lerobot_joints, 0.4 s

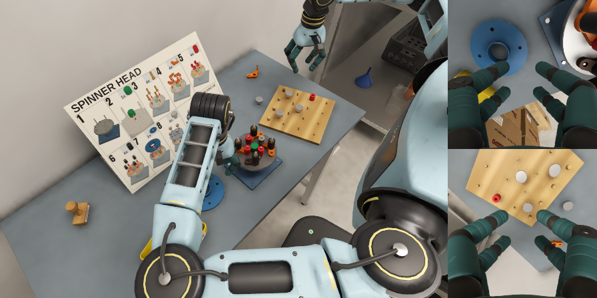R joints 95 72 -87 120 95 -96 6, 406 -283 176, 0 0 -100, 74 67 0, 32, tips 19 -24 131, 19 24 131, -19 24 131, -19 -23 131. L joints 82 44 -83 112 -95 94 -63, 430 134 120, 1 0 -100, -65 -76 0, 29, tips 18 23 131, 19 -23 131, -19 -23 131, -19 22 131. Torso joints 663. Base. Camera 184 406 739, 36 -44 -82, -82 -57 -5
{"right_j1.pos": 94.9, "right_j2.pos": 72.4, "right_j3.pos": -86.8, "right_j4.pos": 120.1, "right_j5.pos": 95.1, "right_j6.pos": -95.8, "right_j7.pos": 5.7, "right_grip.pos": 29, "right_thumb_x.pos": 18.8, "right_thumb_y.pos": -23.9, "right_thumb_z.pos": 130.8, "right_index_x.pos": 18.6, "right_index_y.pos": 24.2, "right_index_z.pos": 131.3, "right_middle_x.pos": -18.6, "right_middle_y.pos": 24.1, "right_middle_z.pos": 130.8, "right_ring_x.pos": -18.6, "right_ring_y.pos": -23.5, "right_ring_z.pos": 130.8, "left_j1.pos": 81.7, "left_j2.pos": 43.7, "left_j3.pos": -82.5, "left_j4.pos": 112.1, "left_j5.pos": -95.4, "left_j6.pos": 93.7, "left_j7.pos": -63.1, "left_grip.pos": 26, "left_thumb_x.pos": 18.2, "left_thumb_y.pos": 22.7, "left_thumb_z.pos": 130.8, "left_index_x.pos": 18.6, "left_index_y.pos": -22.8, "left_index_z.pos": 131.0, "left_middle_x.pos": -18.6, "left_middle_y.pos": -23.4, "left_middle_z.pos": 130.8, "left_ring_x.pos": -18.6, "left_ring_y.pos": 22.4, "left_ring_z.pos": 131.1, "t1.pos": 663.2, "forward.pos": 0.0, "left.pos": 0.0, "turn_left.pos": 0.0}

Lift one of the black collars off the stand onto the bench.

{"right_j1.pos": 94.9, "right_j2.pos": 72.4, "right_j3.pos": -86.8, "right_j4.pos": 120.0, "right_j5.pos": 95.1, "right_j6.pos": -95.8, "right_j7.pos": 5.7, "right_grip.pos": 29, "right_thumb_x.pos": 18.8, "right_thumb_y.pos": -23.9, "right_thumb_z.pos": 131.6, "right_index_x.pos": 18.6, "right_index_y.pos": 24.1, "right_index_z.pos": 131.3, "right_middle_x.pos": -18.6, "right_middle_y.pos": 23.6, "right_middle_z.pos": 130.9, "right_ring_x.pos": -18.6, "right_ring_y.pos": -23.4, "right_ring_z.pos": 130.9, "left_j1.pos": 87.0, "left_j2.pos": 35.0, "left_j3.pos": -78.5, "left_j4.pos": 120.0, "left_j5.pos": -87.4, "left_j6.pos": 99.4, "left_j7.pos": -61.1, "left_grip.pos": 22, "left_thumb_x.pos": 18.2, "left_thumb_y.pos": 22.1, "left_thumb_z.pos": 130.9, "left_index_x.pos": 18.6, "left_index_y.pos": -22.2, "left_index_z.pos": 130.8, "left_middle_x.pos": -18.6, "left_middle_y.pos": -22.4, "left_middle_z.pos": 131.0, "left_ring_x.pos": -18.6, "left_ring_y.pos": 22.2, "left_ring_z.pos": 131.0, "t1.pos": 663.1, "forward.pos": 0.0, "left.pos": 0.0, "turn_left.pos": 0.0}
